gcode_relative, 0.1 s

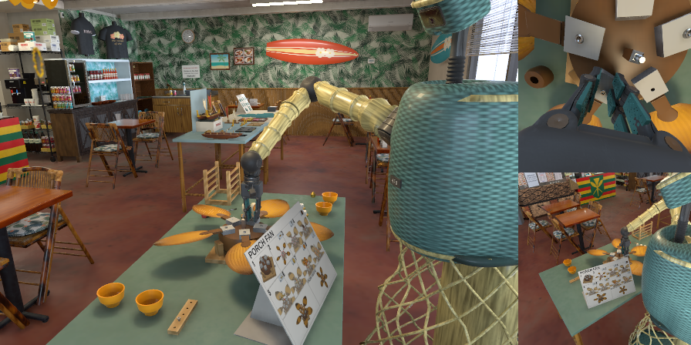R 575 -444 894, 0 0 -100, 92 -39 0, 22. Base. Camera 752 984 1491, -14 -95 -27, -99 15 -2

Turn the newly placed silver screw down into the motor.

G91 G1 X-2.7 Y0.0 Z-0.1 A0.0 B0.0 C11.3 S22.0
